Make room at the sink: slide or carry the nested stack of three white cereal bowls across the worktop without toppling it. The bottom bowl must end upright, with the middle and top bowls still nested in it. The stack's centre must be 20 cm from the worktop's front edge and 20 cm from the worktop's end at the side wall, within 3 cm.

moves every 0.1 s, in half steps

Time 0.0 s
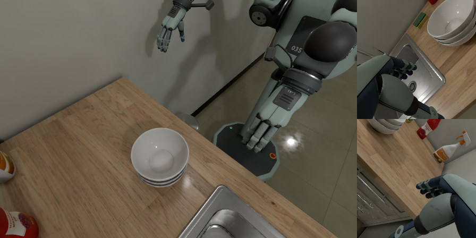C552 R500581400500600500432500427081t513490603i518589604m503590605r489590602e567498403 L551579304500600500569500573080t513510603i518411604m503411605r489410602e632503332

R503498500 L503498500
R503500500
R502506494502496501500
R501518486505488506500e491504499
R499528474507480510500e489504502
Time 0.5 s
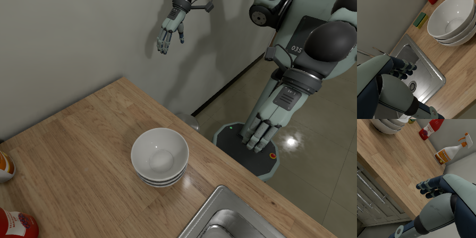C552 R499582399499600501434500425081t513490603i518589604m503590605r489590602e566498403 L551579304500600500569500573080t513510603i518411604m503411605r489410602e632503332

R499538464509474511500e484506501
R501548454511466515500e480510498
R504552444513460519500e480510498
R508554434515454523500e477510498
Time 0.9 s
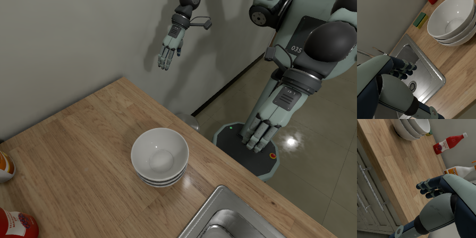C552 R498594388486599508456501410081t513490603i518589604m503590605r489590602e562499403 L551579304500600500569500573080t513510603i518411604m503411605r489410602e632503332

R514552426513450527500e477512498
R521548419510448530500e476512500 L504500501
R527540416510448534500e478512499
R532530412509448536500e478512499
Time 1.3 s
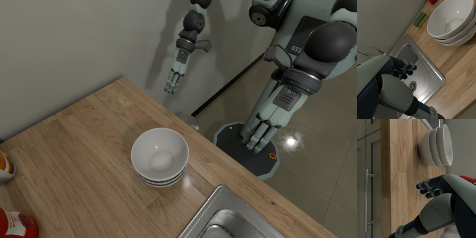C552 R501604371461592506492504400081t513490603i518589604m503590605r489590602e557502403 L551579304500600500569500573080t513510603i518411604m503411605r489410602e632503332

R537520411506450536500e480512500
R539508415504454535500e480510500
R538500424501460533500e483510500
R537492433499464532500e484510501
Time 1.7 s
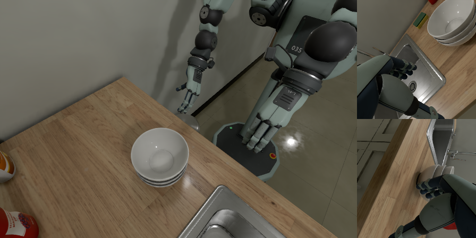C552 R507607353441580494522509403081t513490603i518589604m503590605r489590602e554504403 L551579304500600500569500573080t513510603i518411604m503411605r489410602e632502332

R534490443498470526500e487508501
R527488456499478522500e490508500
R518490471498486516500e493506500
R511494485e494504498
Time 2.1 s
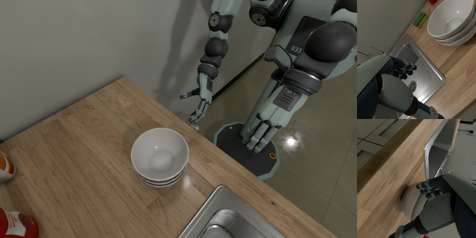C552 R513604341429567479539514409081t513490603i518589604m503590605r489590602e552505404 L551579304500600500569500573080t513510603i518411604m503411605r489410602e632503332

R505496496499498502500
hold
hold
hold
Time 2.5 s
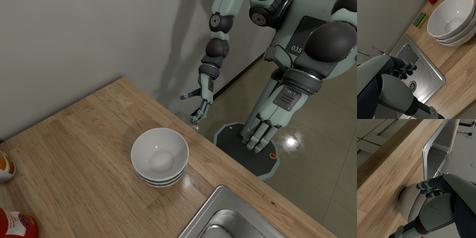C552 R514604340428566478540514409081t513490603i518589604m503590605r489590602e552505404 L551579304500600500569500573080t513510603i518411604m503411605r489410602e632503332

hold
hold
R505498504
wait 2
R503498500
hold
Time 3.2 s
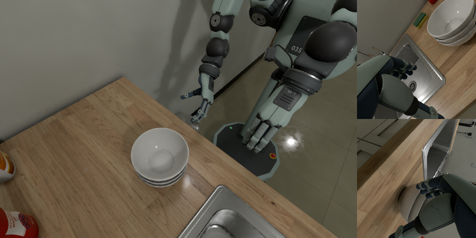C552 R514604340428566478540514409081t513490603i518589604m503590605r489590602e552504404 L551579304500600500569500573080t513510603i518411604m503411605r489410602e632503332

R505500496 L508498499
R513504482 L520498492
R525508462502500501500 L536496481
R539512437 L550496472
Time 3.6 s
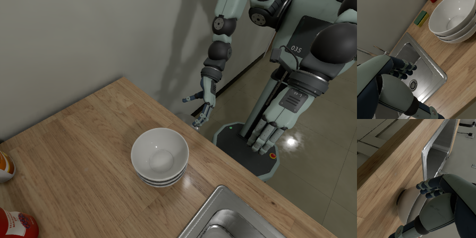C552 R516605336428567479540514409081t513490603i518589604m503590605r489590602e554505400 L554579302500600500568500573080t513510603i518411604m503411605r489410602e635501331

R544514418 L557498469
R540518408 L546500477
R531522409 L527500487
R515522425 L511500495
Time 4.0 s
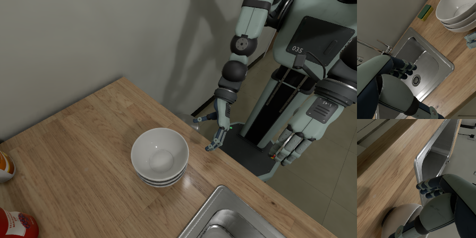C552 R525609317428567479540515409081t513490603i518589604m503590605r489590602e561512386 L564579297499600500569500573080t513510603i518411604m503411605r489410602e643500327

R502522442 L503498502
R494518464
R495510479
R497502493
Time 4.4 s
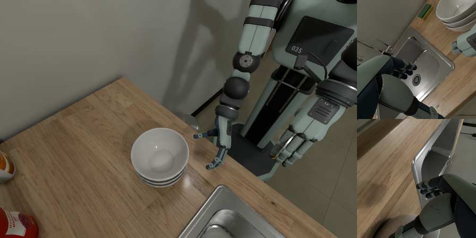C552 R524613307428567479540514409081t513490603i518589604m503590605r489590602e561519380 L564579297500600500569500573080t513510603i518411604m503411605r489410602e643499327

R500500500
L500498503
hold
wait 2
R500498503
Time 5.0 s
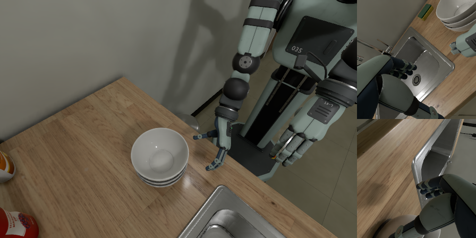C552 R524614307428567479540514409081t513490603i518589604m503590605r489590602e561519380 L564579297500600500569500573080t513510603i518411604m503411605r489410602e643500327

R498498503 L503498502
hold
R500498503
L500498503
hold
R491500499499500502500
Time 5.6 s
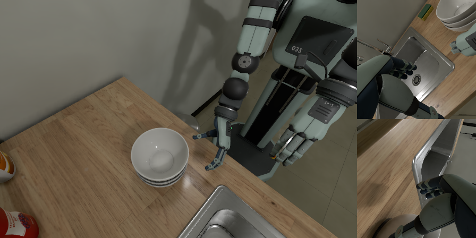C552 R523614307428567479540514409081t513490603i518589604m503590605r489590602e561519380 L564579297500600500569500573080t513510603i518411604m503411605r489410602e643499327

R478504496
R466508493
R458510489
R457510491
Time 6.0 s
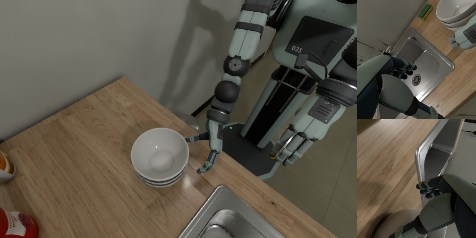C552 R516615305428566479540514409081t513490603i518589604m503590605r489590602e557523379 L564579297500600500569500573080t513510603i518411604m503411605r489410602e643499327

R462508495
R470504498
R474502498499506502500
R476500495499516502500
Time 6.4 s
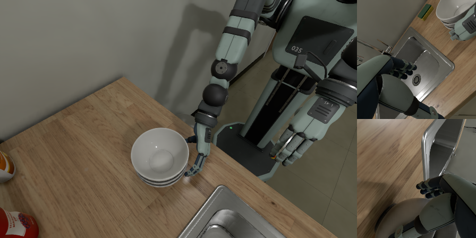C552 R509617304428566479539514409081t513490603i518589604m503590605r489590602e553527379 L564579297500600500569500573080t513510603i518411604m503411605r489410602e643499327

R474498491498524499500
R467498491500530500500
R463498493499534502500
R458496497499536502500
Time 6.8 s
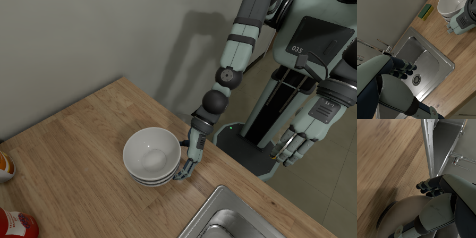C552 R502617302425566495519514403081t513489603i518589604m504591605r490592602e555531375 L564579297500600500569500573080t513510603i518411604m503411605r489410602e643499327

R454496502499534502500m499498501r499498501
R450496511499534502500t499501500m499497501r499497501
R444496519498534499500
R438496527498532499500
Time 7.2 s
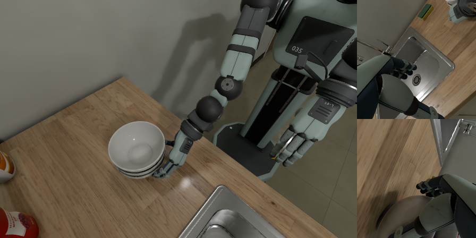C552 R491617304426566515493514401081t513490603i518589604m504591605r490591602e555538372 L564579297500600500569500573080t513510603i518411604m503411605r489410602e643499327

R437496533499528502500m499497500r499497501
R438496541499524502500
R442498547499520502500m499497500r499497501
R444496551499516502500
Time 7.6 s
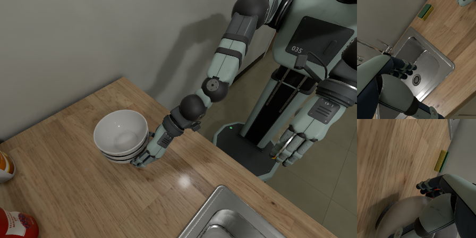C552 R479617310430566527477514404081t513489603i518589604m503590605r489591602e551543373 L564579297500600500569500573080t513510603i518411604m503411605r489410602e643499327

R447496553500514500500
R452496552500510500500
R455498552499508502500r500497500
R462496546499506502500t498502500e471504523
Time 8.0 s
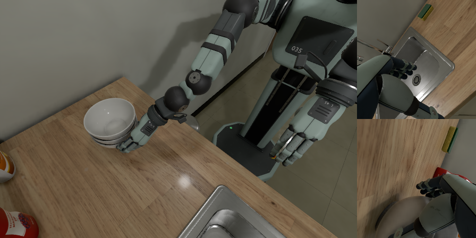C552 R467617323432566533467514407081t513489603i518589604m503589605r489590602e545543377 L564579297500600500569500573080t513510603i518411604m503411605r489410602e643499327

R467496543500504500500
R474496536
R479498532t498503501
R486498522t498503501r499498501
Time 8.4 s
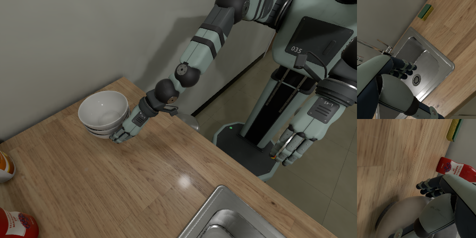C552 R461617330433566535465514407081t513489603i518589604m503589605r490590602e540542382 L564579297500600500569500573080t513510603i518411604m503411605r489410602e643500327

R490496517t499504501m500499501
R495496511500502500500t499505501
hold
hold
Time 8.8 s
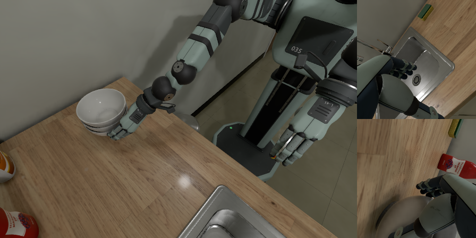C552 R458617332434566535465514407081t513492603i518589604m503590606r489590602e539542383 L564579297500600500569500573080t513510603i518411604m503411605r489410602e643500327

Rt498503500
hold
Rm500497500
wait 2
R514494498
R530490492r500497501
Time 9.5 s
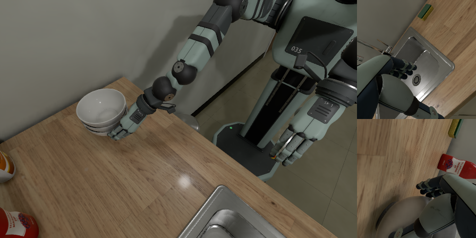C552 R459617332433566535465514407081t513493603i518589604m503588605r489589602e540541383 L564579297500600500569500573080t513510603i518411604m503411605r489410602e643500327

R551482485t499501500m499500500r500498501
R566476481t501497500m500502500r500501500
R576466484t501496500r500502499
R583458488
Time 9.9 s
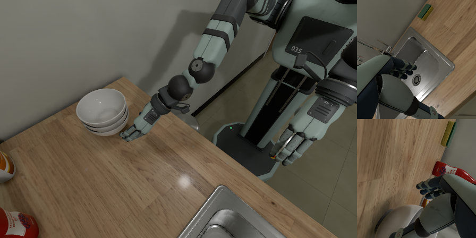C552 R472611328433566535465514407081t512491603i518589604m503589606r489589603e546533381 L564579297500600500569500573080t513510603i518411604m503411605r489410602e643500327

R576452498
R564452507
R549456511
R535460513
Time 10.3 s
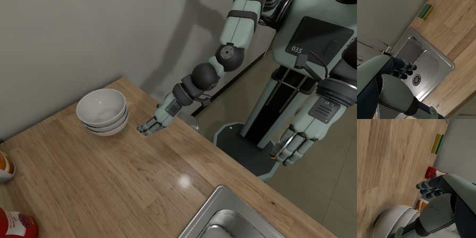C552 R486601328433566535465514407081t512490603i518589604m503589606r489590602e555521382 L564579297500600500569500573080t513510603i518411604m503411605r489410602e643500327

R522470514500500500500
R512480511
R505490506
hold
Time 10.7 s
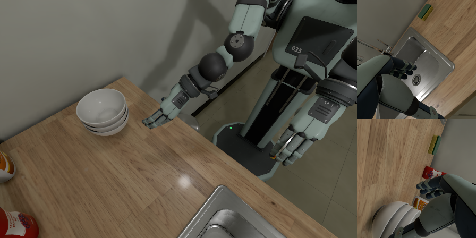C552 R489597330433566535465514407081t512490603i518589604m503589606r489590602e557517384 L564579297500600500569500573080t513510603i518411604m503411605r489410602e643500327

hold
hold
hold
hold
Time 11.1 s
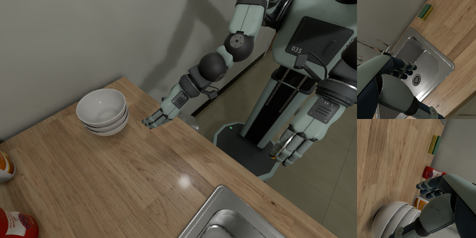C552 R489597330433566535465514407081t512490603i518589604m503589606r489590602e557517384 L564579297500600500569500573080t513510603i518411604m503411605r489410602e643500327

hold
hold
hold
hold
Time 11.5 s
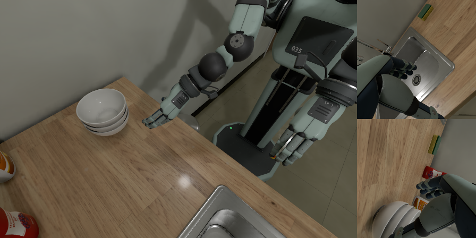C552 R489597330433566535465514407081t512490603i518589604m503589606r489590602e557517384 L564579297500600500569500573080t513510603i518411604m503411605r489410602e643500327

done
